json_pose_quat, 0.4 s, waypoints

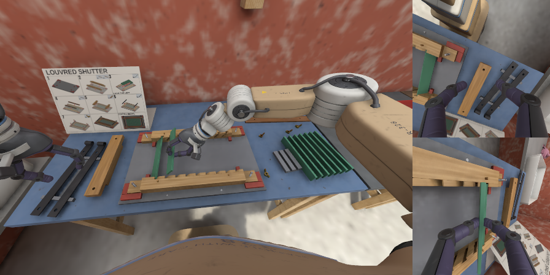R 398 88 97, 2 70 -72, 1 72 70, 1, tips 0 -9 145, 0 9 146. L 307 362 187, 0 0 -100, -43 90 0, 53, tips 0 35 146, 0 -35 146. Base. Camera 98 -6 531, 64 -7 -76, -10 -99 0
{"right": {"position": [0.398, 0.088, 0.097], "rotation": [0.006, 0.009, 0.927, 0.376], "gripper": 0.001, "thumb": [0.000, -0.009, 0.145], "index": [0.000, 0.009, 0.146]}, "left": {"position": [0.307, 0.362, 0.187], "rotation": [0.002, 0.220, -0.976, 0.002], "gripper": 0.053, "thumb": [0.000, 0.035, 0.146], "index": [0.000, -0.035, 0.146]}, "base": [0.000, 0.000, 0.000]}

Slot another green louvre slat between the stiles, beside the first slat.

{"right": {"position": [0.399, 0.092, 0.082], "rotation": [0.012, 0.009, 0.924, 0.382], "gripper": 0.000, "thumb": [0.000, 0.013, 0.132], "index": [0.000, -0.025, 0.124]}, "left": {"position": [0.307, 0.361, 0.188], "gripper": 0.054, "index": [0.000, -0.036, 0.146]}, "base": [0.000, 0.000, 0.001]}
